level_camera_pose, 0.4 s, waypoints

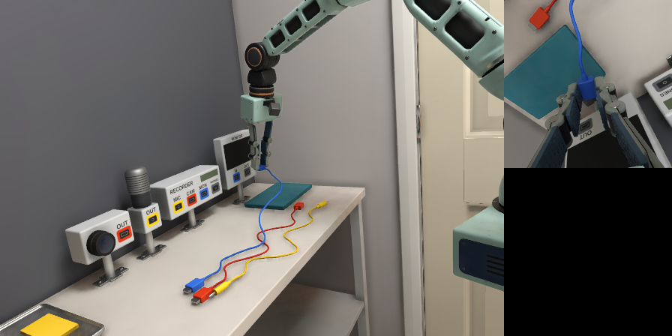R -6 220 1027, -14 97 19, -80 0 -60, 19. Camera 360, -3 23 97, 99 13 0
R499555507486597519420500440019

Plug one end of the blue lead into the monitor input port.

R495562513480597514444501417000
